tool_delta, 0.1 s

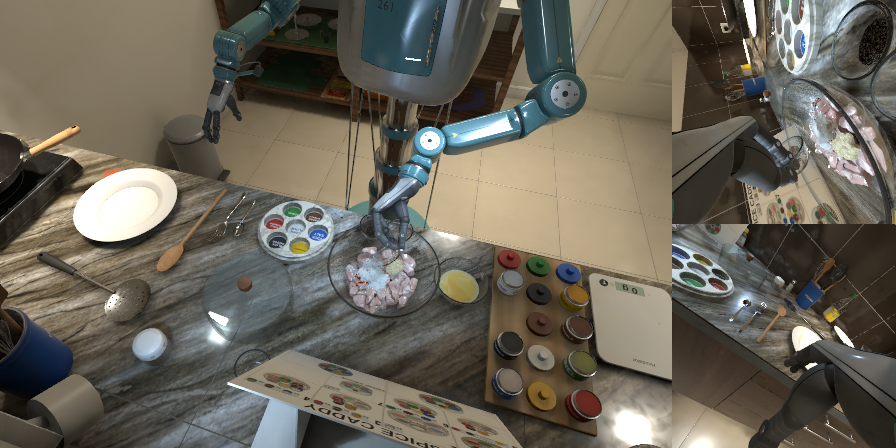R -326 693 927, 0 100 0, -47 0 -88, 96, tips 15 -12 123, 21 106 124, 4 106 125. L 124 662 481, 17 55 -81, 98 -5 17, 0, tips 13 -37 125, 24 -48 125, 6 -53 126. Base. Camera 796, -1 78 63, 100 1 0

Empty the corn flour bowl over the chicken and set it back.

R500500500 L505518490498512485501t507461480i494516492m498518490 B500500500
